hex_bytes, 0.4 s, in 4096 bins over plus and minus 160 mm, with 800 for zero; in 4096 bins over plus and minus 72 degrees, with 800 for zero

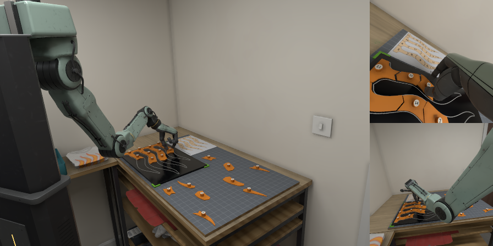R -127 578 1429, 3 100 1, 93 -3 36, 9, tips 20 36 148, 21 76 150, 8 53 89, -13 49 79. Base. Camera 628, -2 29 96, 100 7 0

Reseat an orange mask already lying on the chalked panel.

7FA7FD843800800800FCA8058507FE8147AC7FF800800800800800800800800800
